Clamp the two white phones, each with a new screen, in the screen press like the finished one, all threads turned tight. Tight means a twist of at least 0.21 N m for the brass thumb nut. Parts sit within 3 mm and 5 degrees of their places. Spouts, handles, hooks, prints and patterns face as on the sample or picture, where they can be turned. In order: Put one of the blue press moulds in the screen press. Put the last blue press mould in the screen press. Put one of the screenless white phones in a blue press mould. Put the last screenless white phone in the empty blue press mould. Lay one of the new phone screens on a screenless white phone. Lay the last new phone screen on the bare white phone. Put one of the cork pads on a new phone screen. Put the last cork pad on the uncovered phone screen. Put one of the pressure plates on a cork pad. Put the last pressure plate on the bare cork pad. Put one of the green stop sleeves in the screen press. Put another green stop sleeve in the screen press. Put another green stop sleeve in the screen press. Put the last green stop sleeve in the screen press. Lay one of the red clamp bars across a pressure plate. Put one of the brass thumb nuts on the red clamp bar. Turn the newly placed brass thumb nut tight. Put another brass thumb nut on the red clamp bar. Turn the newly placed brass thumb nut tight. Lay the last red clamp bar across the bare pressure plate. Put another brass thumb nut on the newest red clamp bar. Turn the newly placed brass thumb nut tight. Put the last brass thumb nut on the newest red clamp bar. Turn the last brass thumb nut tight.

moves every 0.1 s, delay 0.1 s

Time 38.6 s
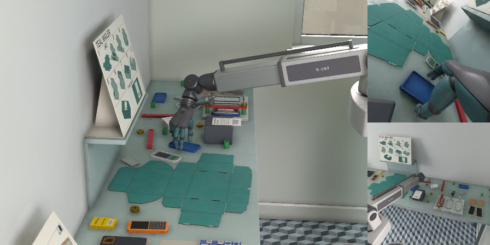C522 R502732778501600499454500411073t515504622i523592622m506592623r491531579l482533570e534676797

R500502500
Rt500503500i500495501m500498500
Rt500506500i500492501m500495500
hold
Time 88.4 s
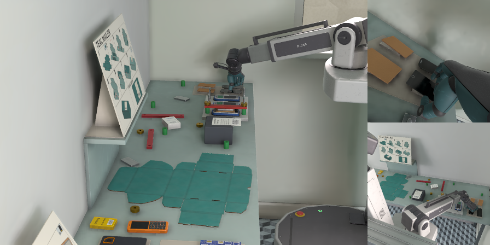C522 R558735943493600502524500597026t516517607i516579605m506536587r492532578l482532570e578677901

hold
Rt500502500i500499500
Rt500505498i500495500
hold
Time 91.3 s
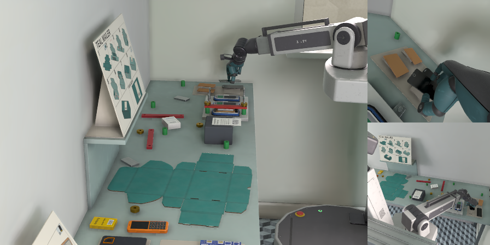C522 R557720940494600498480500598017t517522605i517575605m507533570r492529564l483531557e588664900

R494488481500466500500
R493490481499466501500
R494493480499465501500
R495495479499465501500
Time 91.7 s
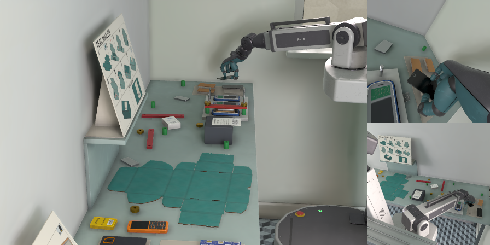C522 R554714932496600496436500577017t517522605i517575605m507533570r492529564l483531557e596659899

R495497478499465500500
R496498478499466500500
R497499477498465500500
R498500476498465500500
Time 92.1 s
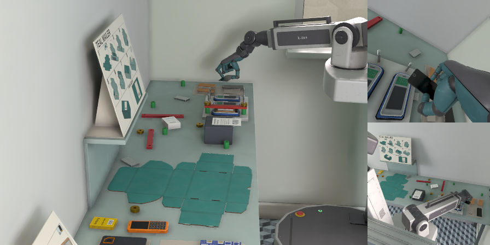C522 R553712923498600495407500537017t517522605i517575605m507533570r492529564l483531557e599658903

R498500476498465500500
R498501475499465500500
R497502475499465500500
R497503475498465500500
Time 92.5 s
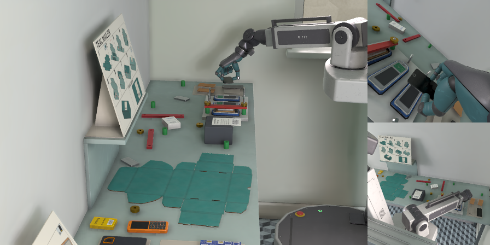C522 R552712913501600494401500487017t517522605i517575605m507533570r492529564l483531557e597658906

R497504475498466499500
R497505475498465499500
R497507474499465499500
R497509474499465499500
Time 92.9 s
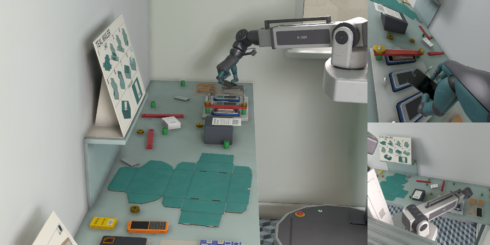C522 R551713901504600495423500437017t517522605i517575605m507533570r492529564l483531557e585660908

R497512474499465499500
R497516477498466499500
R497521481499467499500
R497524485499470499500
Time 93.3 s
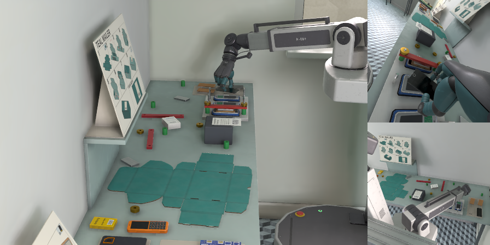C522 R550718892506600498456500410017t517522605i517575605m507533570r492529564l483531557e576663906

R498522491499477499500
R499517496499485499500
R500509499500492499500
hold
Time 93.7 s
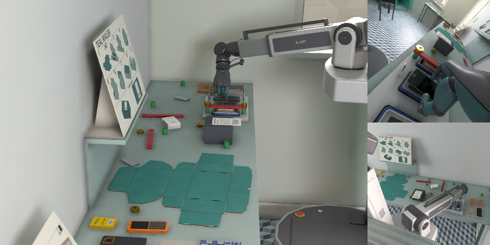C522 R550727888507600499491500400017t517522605i517575605m507533570r492529564l483531557e565672904

R499500500500500500500
R499500500
hold
R500502501498499501500
R500504502497498501500
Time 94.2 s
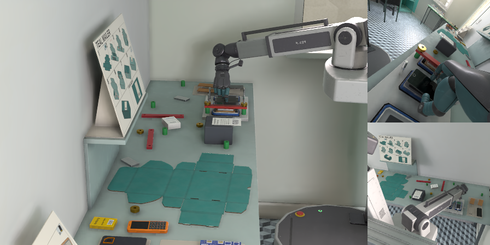C522 R549727888507600499492500400017t517522605i517575605m507533570r492529564l483531557e565672904

R500505503497498502500
R500505502497498501500
R499504501
R499503500499499500500t499507498m500500499
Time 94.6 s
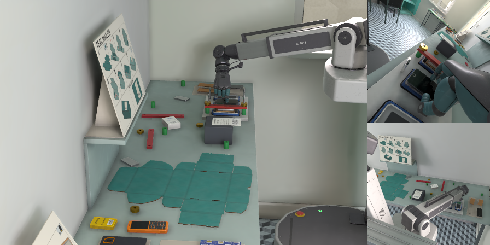C522 R550729889505600495494496400017t517522605i517575605m507533570r492529564l483531557e565674906

R499502500
R500502500t499505499i501494498
Rt500502500i500498500m500500501r500500499
Rt501500500i500501500r500500499
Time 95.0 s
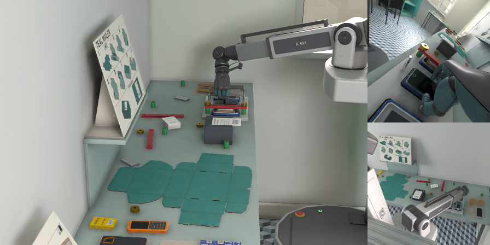C522 R550730889505600495495495400017t516522605i517575605m507533570r492529564l483531557e565675906

Rt501499500r499500500
Ri500501500r499500500
Rt500497501i500502500m500500502r500500502l500500502
Rt499497501m500501508r500501507l500499505
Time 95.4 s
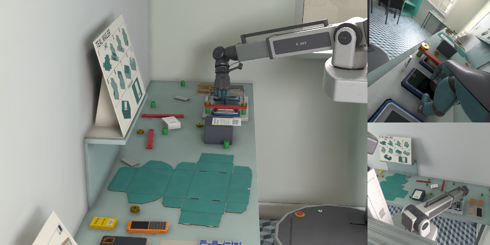C522 R550730889505600495495495400018t517521605i517576605m507533571r492529564l483531557e565675906

Rm500502509r500501506l500500505
Rm499502509l500501507
Rm499503508r499502507l500501507
Rm499502507r500501503l500501504
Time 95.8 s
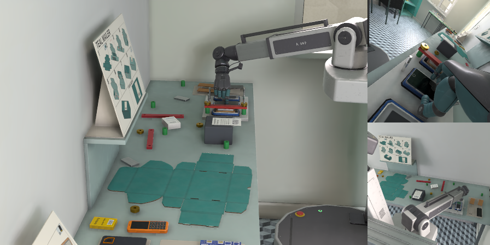C522 R550730888505600495495495400023t516518606i517578605m507534581r492529571l482531563e565675906

Rr500501503l500501502
Rr500501503l500501502
R499499500
R499494500l500500504
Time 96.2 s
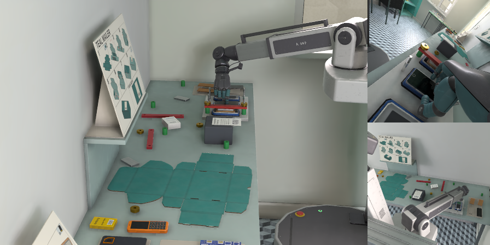C522 R550730888505600495495495400023t516518606i517578605m506536586r492531576l482532567e565675906

R500489500
R500484500502502502500
R500482500504503503500
R500487500503503503500
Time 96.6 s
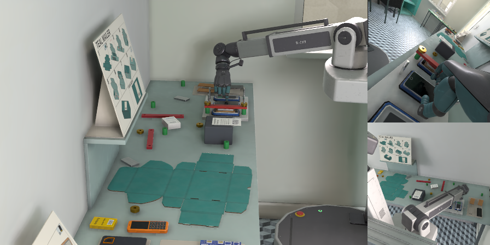C522 R550725888503600496494497400023t516518606i517578605m506536586r492532578l482532570e566671906

hold
hold
hold
Rt504501501i500503501m500501502
Rt526515504i499515506m499507514r499502504l500501502
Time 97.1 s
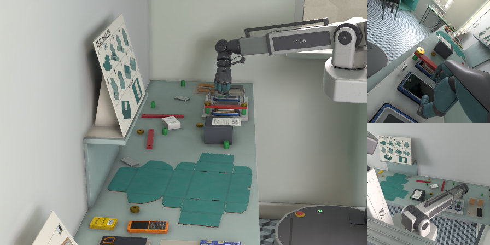C522 R550723888501600498492498400023t516518606i517578605m506536586r492532578l482532570e568668904

Rt546534497i502540502m498548536r496523531l497506514
Rt549554484i506551493m498586527r490570538l487536532
Rt527563470i507545483m499598501r492595517l480573520
Rt499556467i508522488r495584490l481576500
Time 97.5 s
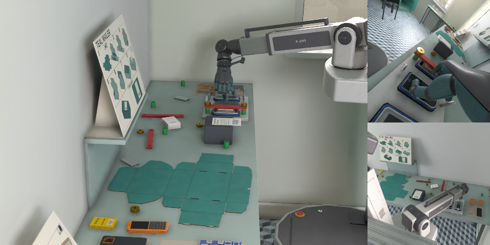C522 R550723888501600498492498400033t560546606i518614610m504576621r488553608l479540586e568668904

Rt486536478i506509492l487552485
Rt487516490i504501499m501505495r501514490
Rt493501503i502494506m500480512r501496504l498503497
Rt492489513i502486513m501429517r503455520l502482512
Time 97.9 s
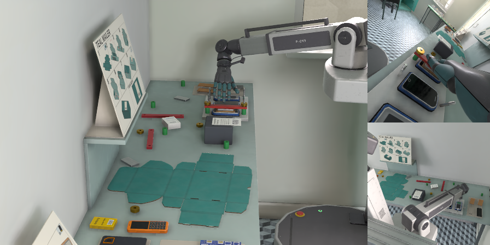C522 R550723888501600498492498400022t560602574i527637596m504642606r483635599l459615587e568668904

Rt485482518i503482514m501398486r506410502l511443513
Rt477480515i502481513m501410458r507403467l519422490
Rt481487508m501451452l518434469
Rt488493503i500491505r503476465l514465465
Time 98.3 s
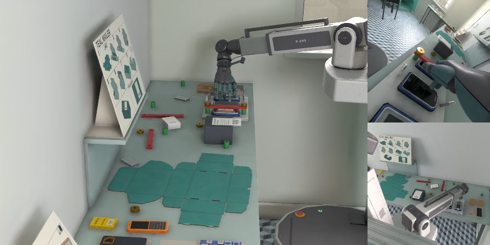C522 R550723888501600498492498400000t544586592i529619611m505544603r489551608l468563601e568668904

Rm500497490r501495484l507491482
Rt499498500m500499497r501498491
R498500505r500498495l501499497
R496501512m500500499r500499497
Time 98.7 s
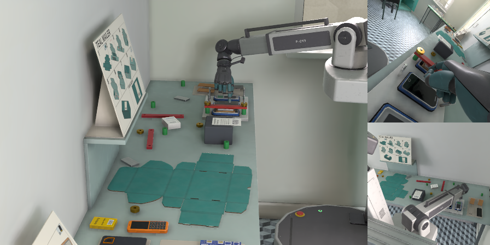C522 R550723889501600498492498400000t533579594i529610616m506529575r492527571l481529568e568668905

R494503520501500500500l501500497
R493505528501501501500r500500499
R493507529501501501500
R494511522l501500499
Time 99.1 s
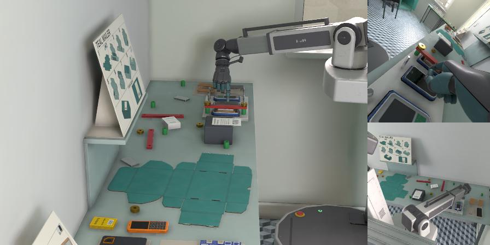C522 R548724896501600499491499400000t533578594i529610616m506529574r492526569l481528565e566669911

R496512513
R498510505
R499506501
R497503500
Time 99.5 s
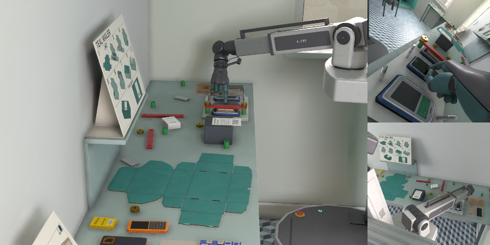C522 R546728902500600499491499400000t533578594i529610616m506529574r492526568l481528564e564672917

R496502500
R495501500
R496501499i499499500
R497501498
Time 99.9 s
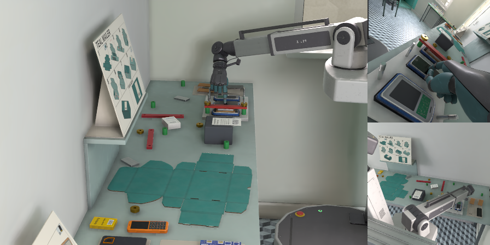C522 R545729903500600499491499400000t533578594i530611615m506529574r492526568l481528564e563673917

R499501496
R499500496
R500500498i499500500
R501501500
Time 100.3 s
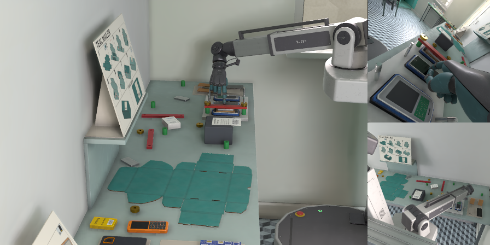C522 R544729901500600499491499400000t533578594i529610616m506529574r492526568l481528564e563673915

R502501502
R502501503
R502496503
R501487501
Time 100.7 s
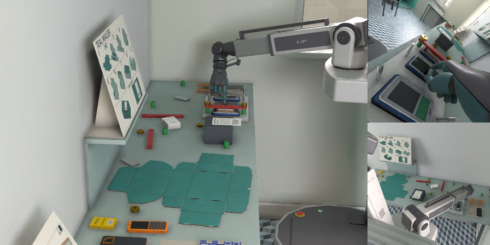C522 R545729902500600499491499400000t533578594i528611615m506529574r492526568l481528564e563673916

R503481492
R507479480
R510483474i501500500
R510491476
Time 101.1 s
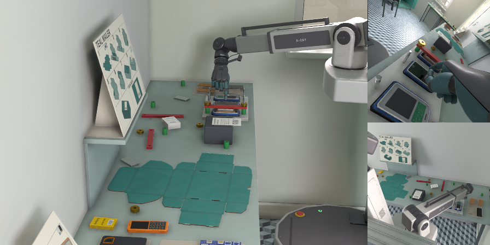C522 R548721897500600500491500400000t533578594i528611615m506529574r492526568l481528564e567665910

R506497484
R502499493
hold
hold
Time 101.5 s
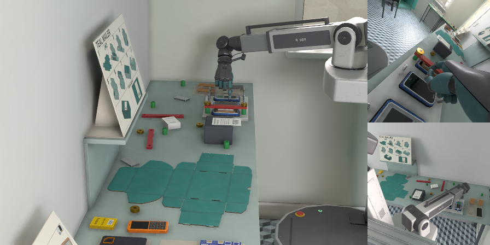C522 R550719891500600500491500400000t533578594i529611615m506529574r492526568l481528564e569665906

hold
Rt500493507i498499501m500500501
Rt497476520i493497502m500502504r500501502l501501500
Rt491437530i490495503m501505509l501501502
Rt486426522i489494502m501504508r500503506l501502504
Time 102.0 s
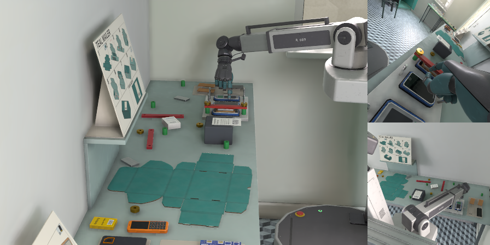C522 R550719891500600500491500400000t532566607i525609617m506530576r492526569l481529564e569665906

Rt488438509m501504507
Rt489464499m500504505
Rt494483497r499501502l501501501
Rr499501502l501501501
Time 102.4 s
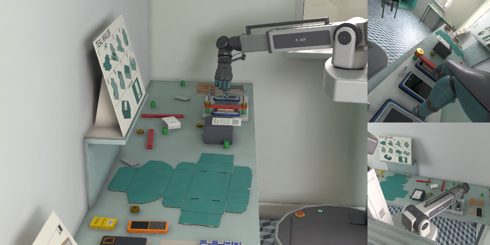C522 R550720891500600500491500400059t517495624i516604618m507535585r492529574l481530568e569665906

R499499501500501500500t499498499i500498501r499502503l501502502
R500493503500505500500t499503500i499495502l501502502
R501486507500511500500t500507500i500492503
R502484517500519500500t500510500i500491503
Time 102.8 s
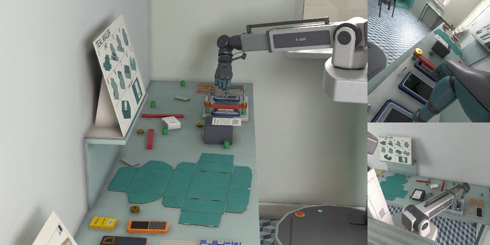C522 R550718892500600499486499401061t515493622i516601619m506537586r491531578l481532570e569664906

R503485527500527499500t500510499i500491501
R505490532500532499500t500510495i499490494
R505494532500534500500t500511489i499490490
R504496530500534500500t500510486i500490485
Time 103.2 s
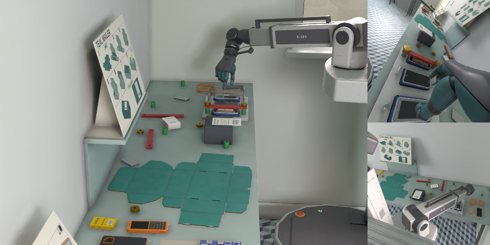C522 R552712903501600499449500414041t515506620i515588619m506537586r491531578l481532570e579659912

R504497529500534499500t501509489i501496493
R504498528500534499500i501496493
R504499527500534500500t500502499i501497500m500499500l501500500
R504500527500534500500t500501499i500499498
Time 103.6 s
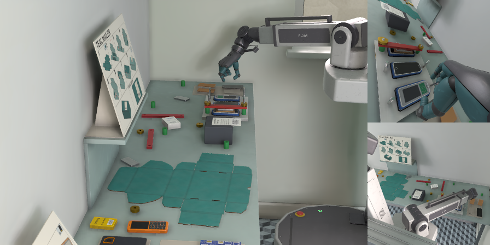C522 R554711916501600497411499454027t516516607i516580607m506537586r491531578l481532570e594657916

R503500526501534500500i500499498
R503500526501535500500
R503501525500535500500m500501500
R504501525500534500500
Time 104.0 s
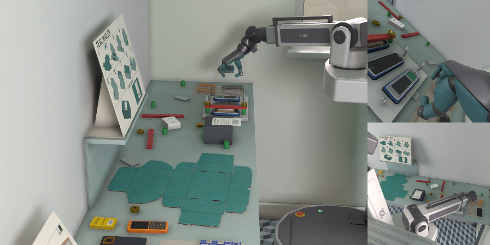C522 R556711927499600496400499502025t516517607i516579605m506536586r491531578l482532570e601657914

R504501525500534500500
R503501525500534500500
R503502526500534499500
R503503526501534499500
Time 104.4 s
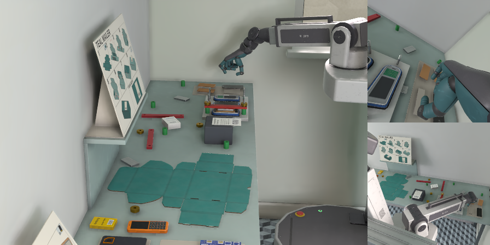C522 R558711938497600495413500549026t516517607i516579605m506537586r491531578l482532570e602657912

R503504526501534500500
R503505526501534500500
R504507527500535500500
R504510528501535500500
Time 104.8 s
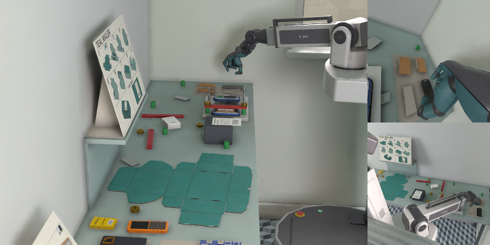C522 R560713949494600496446500584026t516517607i516579605m506537586r491531578l482532570e598659912

R503514528501534500500
R502520525501533499500
R502525521500531499500
R501525513501524499500
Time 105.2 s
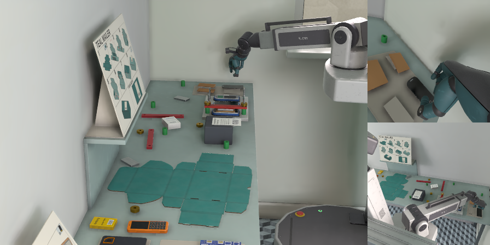C522 R562720959493600499490500600026t516517607i516579605m506537586r491531578l482532570e589665916

R500520505501517500500
R500511501
R499504500500503499500
hold
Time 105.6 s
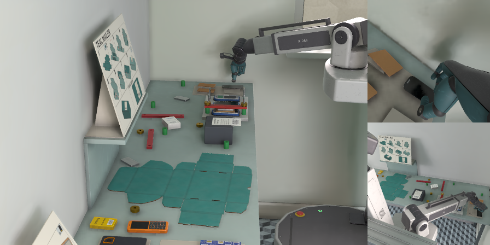C522 R562726961492600501506500600026t516517607i516579605m506537586r491531578l482532570e586670916

hold
R499506500500500500500
R498513500
R498519500500501500500
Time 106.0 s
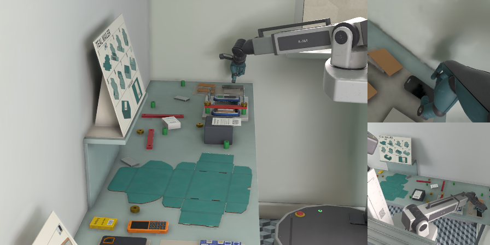C522 R562728961493600501506500600026t516517607i516579605m506537586r491531578l482532570e585672916

R498520500
R498516500
R499511500
hold
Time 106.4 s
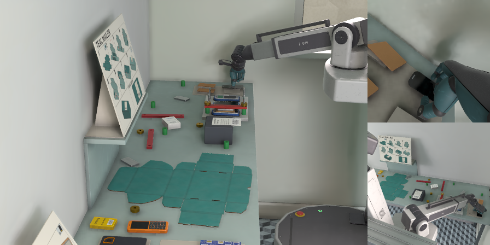C522 R561734960493600501507500600026t516517607i516579605m506537586r491531578l482532570e584677916

hold
Rt500502499i500498500
Rt501504498i501495500
Rt501504498
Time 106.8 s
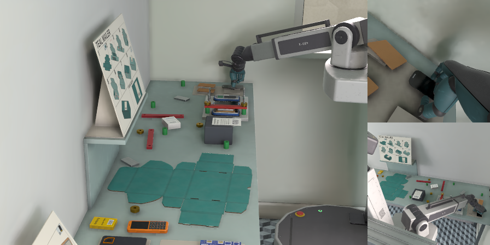C522 R561735961493600501507500600024t516518606i516578605m506537586r491531578l482532570e584678916

Rt501504498i501495500
R499501500t500499500i501495500
Rt500501500i500498500
Rt499504499i500495498m500499498r500500498l501500499
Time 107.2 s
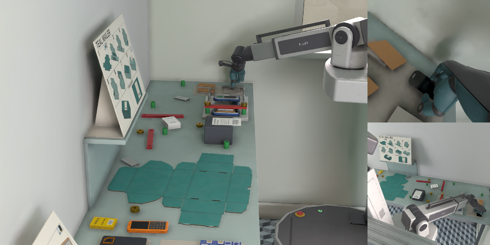C522 R561735961493600501507500600020t517521605i517575606m506537586r491531578l482532570e584678916

Rt500507498i501494497m500498496r500499496l502499496
Rt500508498i501493497m500498496
R500501500m500498496r500499496l502499496
R500500500i501492498m500498496r500499496l502500496
